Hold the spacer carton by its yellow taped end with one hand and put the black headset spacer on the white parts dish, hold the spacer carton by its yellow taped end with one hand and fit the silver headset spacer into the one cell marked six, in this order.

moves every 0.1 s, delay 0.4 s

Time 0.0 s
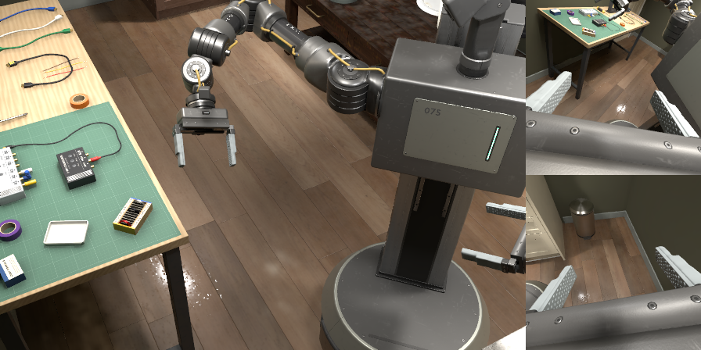C544 R469734496513553416409472468110e490699612 L599716433423531556555487582110e716704415

hold
R500498500 L500498500
R500494500e500494500 L500494500e500494500
R500489500e500488500 L500489500e500488500
R500483500e500482500 L500483500e500483500
R500478500e500480500 L501478500e500480500
R500473500e500478500 L501473500e500477500
R500474500e500477500 L500474500e500476500
R500477500e500478500 L500477500e500477500
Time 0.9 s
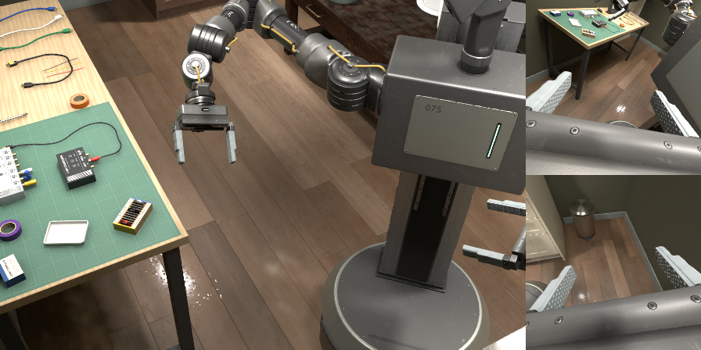C544 R469730496513553416409472468110e490695612 L599712433423531556555487582110e716700415

R500480500e500479500 L500480500e500479500
R500479500e500479500 L500480500e500480500
R501478500e500479500 L500479500e500479500
R501479500e500479500 L500478500e500479500
R500480500e500480500 L500480500e500480500
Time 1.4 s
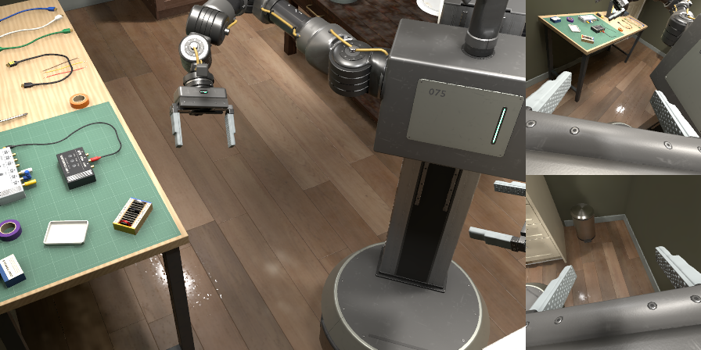C544 R469718496513553416409472468110e490683612 L599699433423531556555487582110e716689415

R500481500e500481500 L500481500e500481500
R500480500e500481500 L500481500e500481500
R500481500e500481500 L500480500e500481500
R500483500e500482500 L500483500e500482500
R500483500e500483500 L500483500e500483500
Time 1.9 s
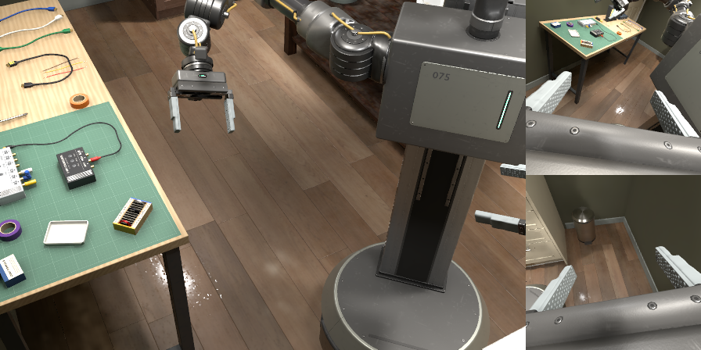C544 R469707496513553416409472468110e490673612 L599689433423531556555487582110e716678415

R500483500e500483500 L500483500e500483500
R500483500e500483500 L501482500e500483500
R500482501e500482500 L501482500e500482500
R501478500e500479500 L500479500e500479500
R501479500e500479500 L500480501e500479500
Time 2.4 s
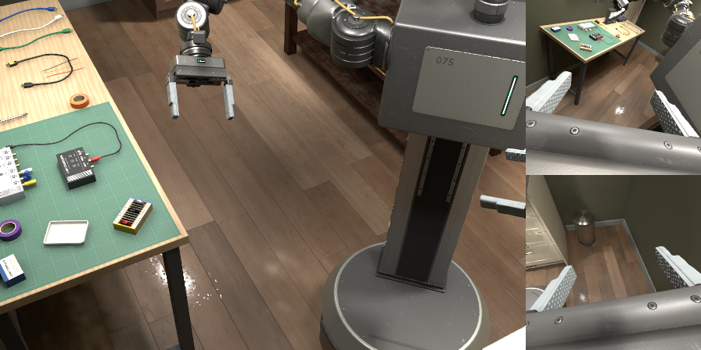C544 R469698496513553416409472468110e490664612 L599679433423531556555487582110e716669415

R500480500e500479500 L500480501e500479500
R500482500e500480500 L500482500e501480500
R500487500e500482500 L500487500e500483500
R500493500 L500492500e499491500
R500497500 Le500496500
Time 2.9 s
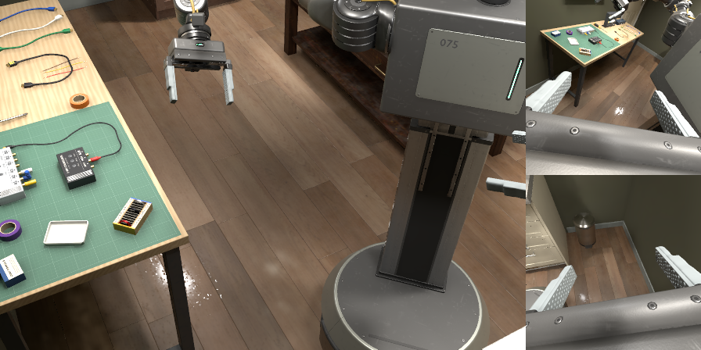C544 R469688496513553416409472468110e490654612 L599669433423531556555487582110e716659415

hold
hold
hold
hold
R499500500
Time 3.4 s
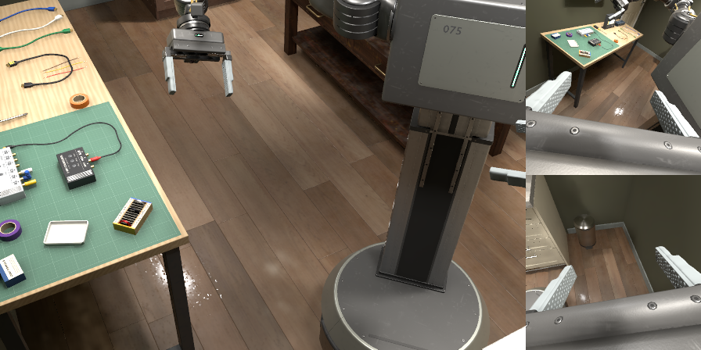C544 R469685496513553416409472468110e490649612 L599666433423531556555487582110e716654415

R495503499501503498500
R488508496504507494500
R478514494507512490500
R470520492509517486500 L500500499
R462528490511522483500
R456536490513527481500
R452544491514532479500
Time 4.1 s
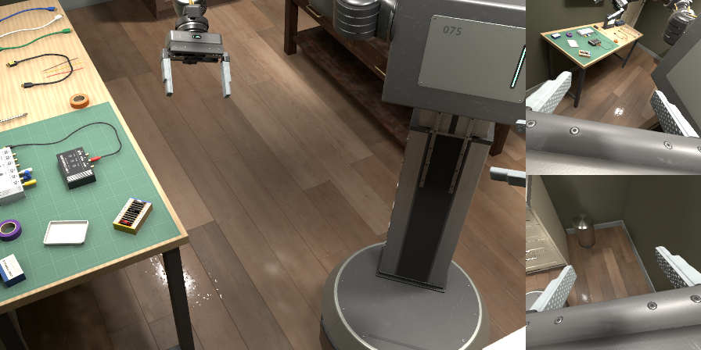C544 R466687495511555417406478473110e487648609 L599666433423531556555487582110e716654415

R450551494515537478500
R451558497516540479500
R453564501516543481500
R457568506516545483500
R462570511516546486500
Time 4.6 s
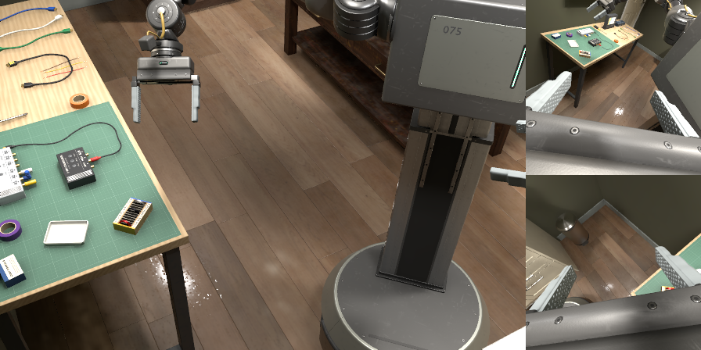C544 R445704490497571429402513516110e474648594 L599666433423531556555487582110e716654415

R469569516515546490500
R476566520514544494500
R482562524513541497500
R487556525512537499500
R492549526511532502500
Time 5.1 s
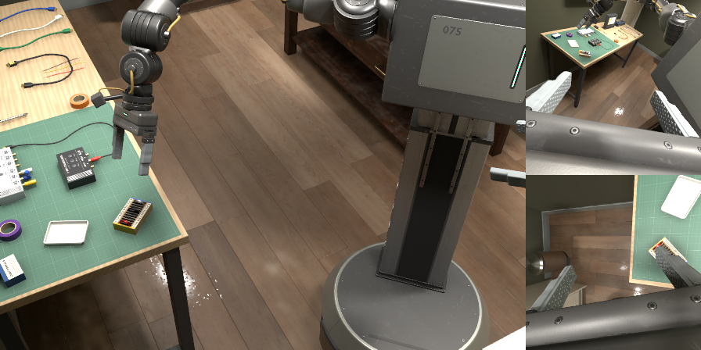C544 R423737492480590461449524582110e461658571 L599666433423532556555487582110e716654415

R496541524509527503500
R499533520508522504500e500524481
R500523516506517504500
R501515512504511503500
R500507505
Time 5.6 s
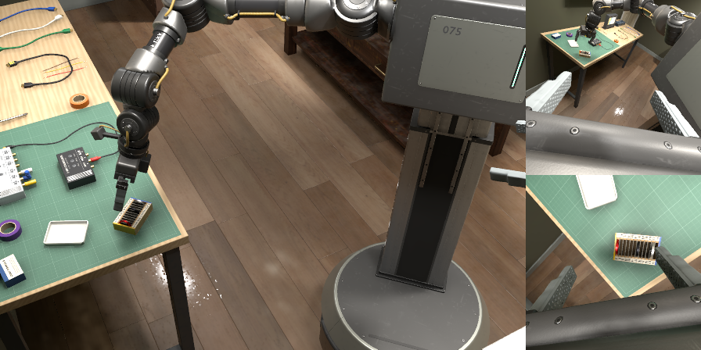C544 R415766504469595497511506599110e457670554 L599666433423532556555487582110e716654415

hold
hold
hold
R500504500
R501510501
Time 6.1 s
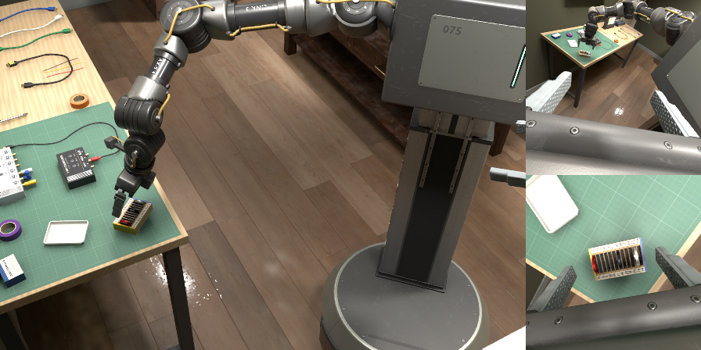C544 R415776510466593511532500595110e458676550 L599666433423531556555487582110e716654415

R501518501
R501522500500501500495
R501523500
R501520500
R500518500
R500517501
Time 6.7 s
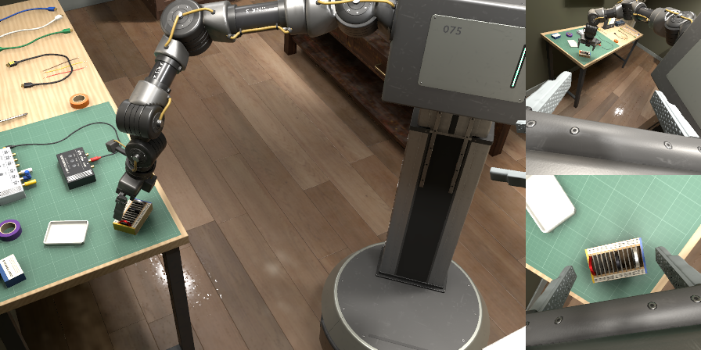C544 R416781510466593511532500595110e458680548 L599666433423531556555487582110e716654415

R500514500
R500510500
hold
hold
hold
